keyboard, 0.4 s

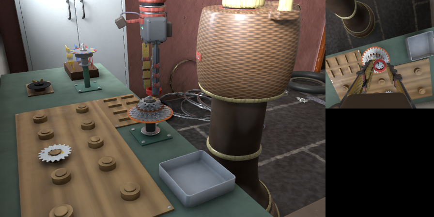R -25 257 731, 0 100 0, 25 0 -97, 42. Camera 421, 0 41 91, 100 0 0

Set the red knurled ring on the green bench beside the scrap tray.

> d25 f2 s53 e43 x10
